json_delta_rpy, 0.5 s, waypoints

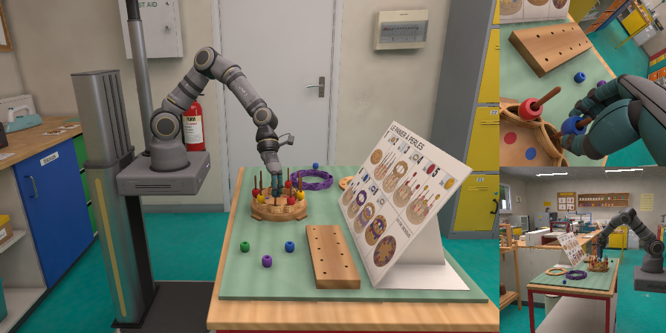R 446 -266 103, -1 0 -100, 14 -99 0, 17, tips 13 22 104, 20 52 106, 5 52 105. Base. Camera 438 -1157 495, -7 94 -33, 100 6 -3

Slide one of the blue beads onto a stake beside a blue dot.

{"arm": {"position": {"x": -1.9, "y": 2.7, "z": -27.4}, "rotation": {"roll": 0.0, "pitch": -0.1, "yaw": 0.0}, "grip": 0.03, "thumb": {"thumb_x": 1.1, "thumb_y": 8.8, "thumb_z": -1.9}, "index": {"index_x": -1.2, "index_y": -6.6, "index_z": -2.1}, "middle": {"middle_x": -0.1, "middle_y": -2.7, "middle_z": -0.9}}, "base": {"forward": 0.1, "left": 0.2, "turn_left": 0.0}}
